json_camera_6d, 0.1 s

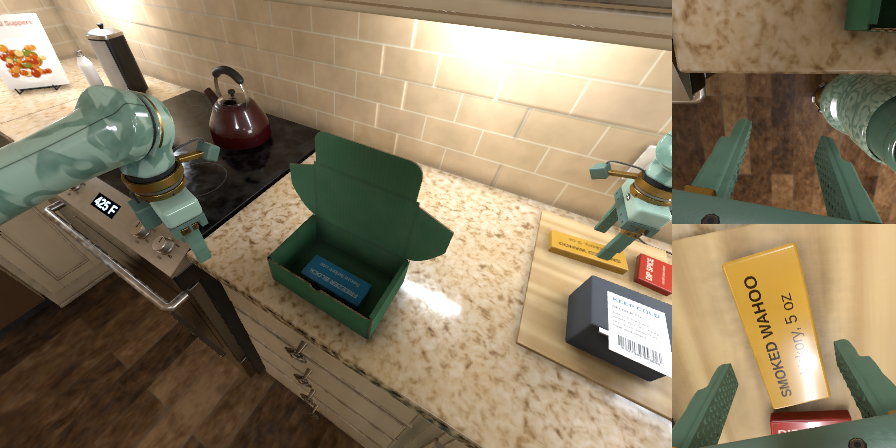R 557 33 594, -1 69 72, 49 -62 61, 75. L -235 33 475, 0 69 72, 70 51 -49, 50. Base. Head 0 46. Camera 511, 0 -70 -72
{"right": {"position": [0.557, 0.033, 0.594], "rotation": [-0.871, -0.357, 0.338, 0.492, -0.624, 0.607], "gripper": 0.075}, "left": {"position": [-0.235, 0.033, 0.475], "rotation": [0.711, -0.510, 0.485, 0.704, 0.513, -0.491], "gripper": 0.050}, "base": [0.000, 0.000, 0.000], "head": [0.001, 0.799]}

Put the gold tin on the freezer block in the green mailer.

{"right": {"position": [0.557, 0.033, 0.594], "rotation": [-0.871, -0.355, 0.340, 0.491, -0.628, 0.603], "gripper": 0.075}, "left": {"position": [-0.236, 0.033, 0.475], "rotation": [0.710, -0.510, 0.485, 0.704, 0.513, -0.491], "gripper": 0.050}, "base": [0.000, 0.000, 0.000], "head": [0.001, 0.799]}
